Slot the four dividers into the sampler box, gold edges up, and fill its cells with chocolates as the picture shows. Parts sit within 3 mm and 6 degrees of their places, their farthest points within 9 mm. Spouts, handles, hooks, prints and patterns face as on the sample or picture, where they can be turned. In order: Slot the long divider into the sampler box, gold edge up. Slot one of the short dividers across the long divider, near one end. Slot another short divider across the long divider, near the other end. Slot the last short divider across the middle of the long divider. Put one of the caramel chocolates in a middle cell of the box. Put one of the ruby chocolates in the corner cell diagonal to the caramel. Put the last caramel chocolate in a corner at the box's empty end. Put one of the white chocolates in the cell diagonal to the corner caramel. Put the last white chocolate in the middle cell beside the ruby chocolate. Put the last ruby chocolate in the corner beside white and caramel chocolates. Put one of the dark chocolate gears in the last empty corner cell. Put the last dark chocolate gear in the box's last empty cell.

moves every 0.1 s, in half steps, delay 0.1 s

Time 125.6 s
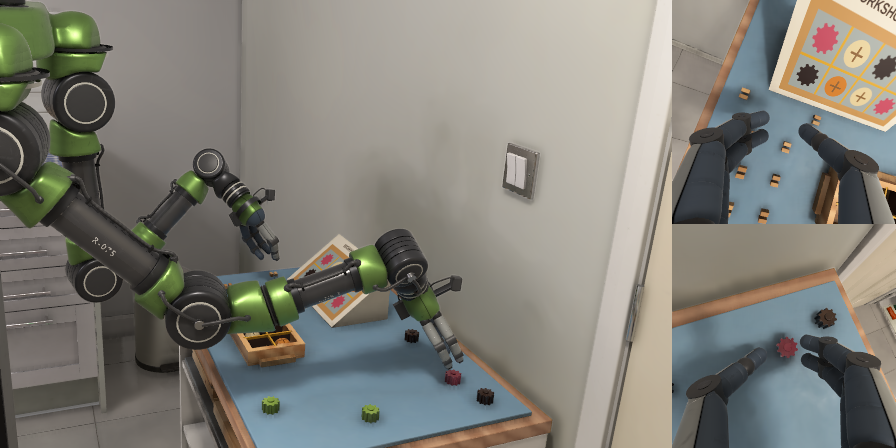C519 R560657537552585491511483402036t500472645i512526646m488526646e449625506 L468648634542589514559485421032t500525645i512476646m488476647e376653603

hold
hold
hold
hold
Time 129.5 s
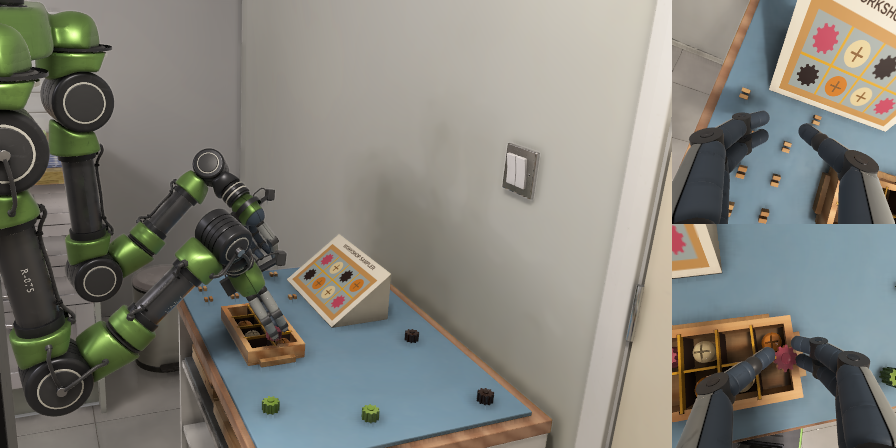C519 R477654552550587505531487406019t500482645i512516645m488520646e393653497 L468648634542589514559485421032t500525645i512476646m488476647e376653603

R476504504492500496500
Rt500503499i500501500m500494498
Rm500495499
Rt500502500
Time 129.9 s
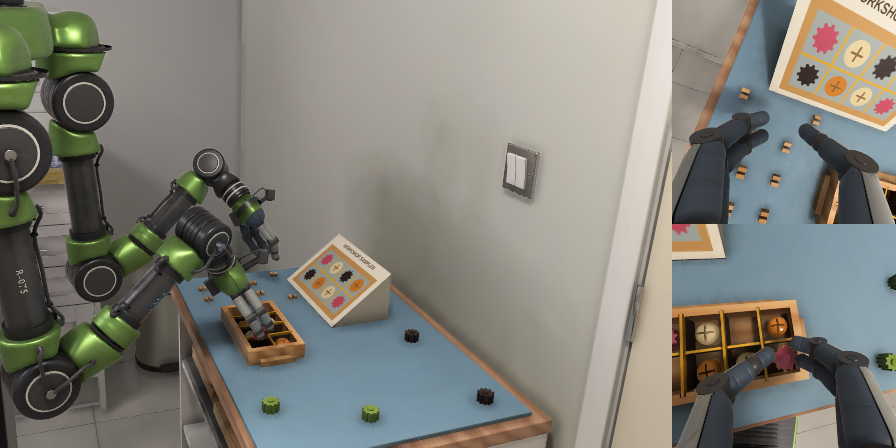C519 R471655553553585500531481407019t500482645i512516645m488519646e390653495 L468648634542589514559485421032t500525645i512476646m488476647e376653603

hold
hold
R498502500502494498500t500503499
R498506500502488498500i500501501m500496499
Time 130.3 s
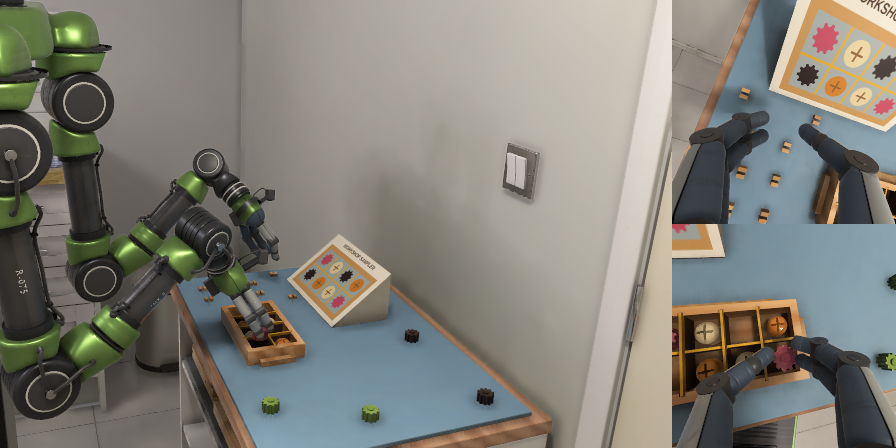C519 R471655553553585500531481407020t500481646i512517645m488519647e390653495 L468648634542589514559485421032t500525645i512476646m488476647e376653603

R496512500502486498500t500502499
R496516500500490500500i500501501
R498514500500494500500i500501500m500497499
Rt500501500
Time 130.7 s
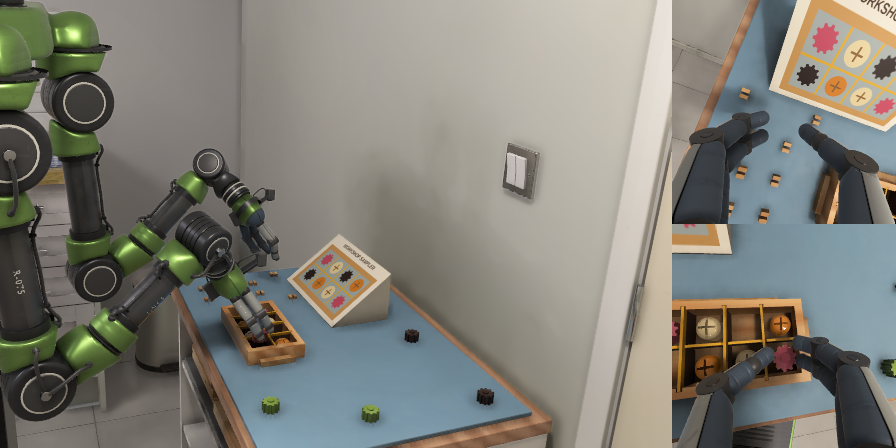C519 R471656553553585504536481409021t500481645i512518646m488519647e388653494 L468648634542589514559485421032t500525645i512476646m488476647e376653603

Rm500499500
Rt500499500m500501500
Rt500498500i500502500m500502500
Rt500497500i500504500m500503500
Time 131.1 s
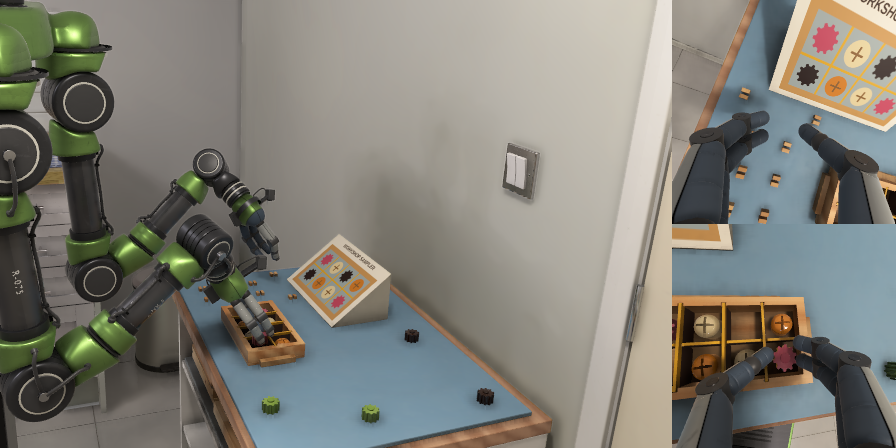C519 R471658553553585504537481409023t500480646i512518646m488521647e388653494 L468648634542589514559485421032t500525645i512476646m488476647e376653603

Rt500496500i500504500m500504500
Rm500502500
Rt500497500
hold
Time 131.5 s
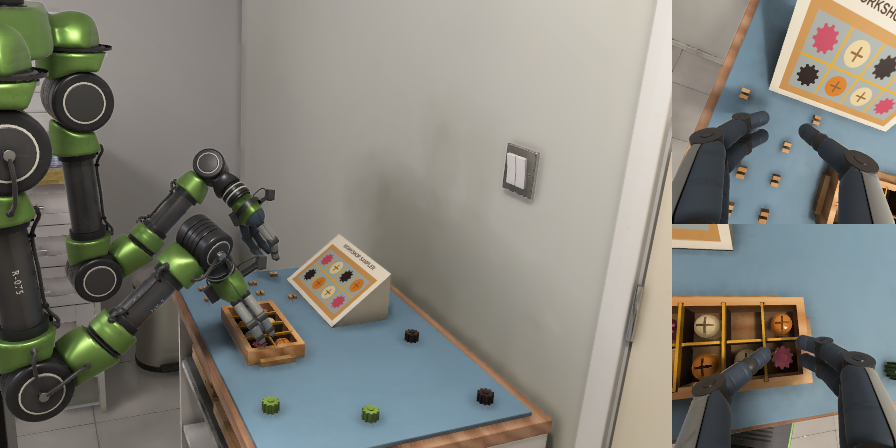C519 R471658553553585504537481409029t500477645i512522646m488524647e388653494 L468648634542589514559485421032t500525645i512476646m488476647e376653603

Ri500501500
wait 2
R506488500502496502500t500498500i500503501m500502500
R520478504504490504500
R554476513506482508500
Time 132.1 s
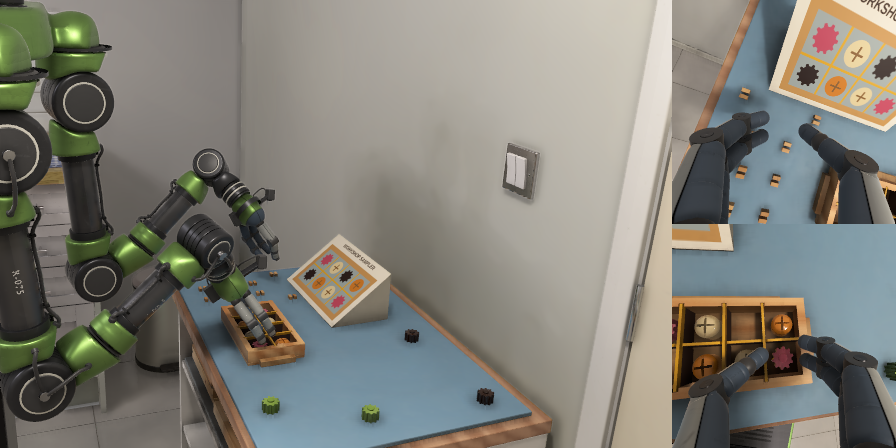C519 R472657554553585505538482409033t500474646i512524647m488525647e388653494 L468648634542589514559485421032t500525645i512476646m488476647e376653603

R588482522508478512500i500501500
R615488530506476512500
R629492535506476510500
R635494537502478506500
